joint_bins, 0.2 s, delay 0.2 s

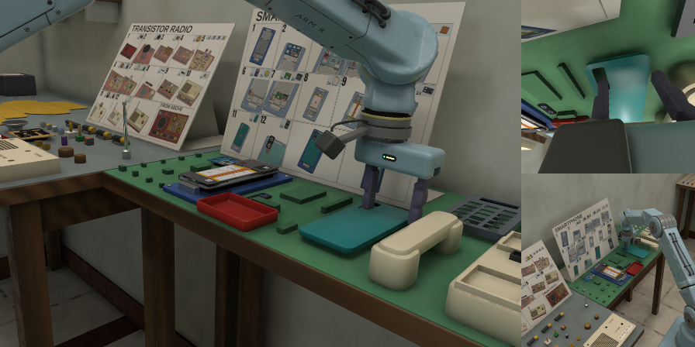R joints 33 52 7 64 -26 78 -49, 623 -320 27, -1 3 -100, 0 -100 -3, 56. Torso joints 388. Camera 104 -597 222, 70 66 -28, 69 -72 4

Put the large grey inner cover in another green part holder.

128 126 128 127 127 131 127 197 128
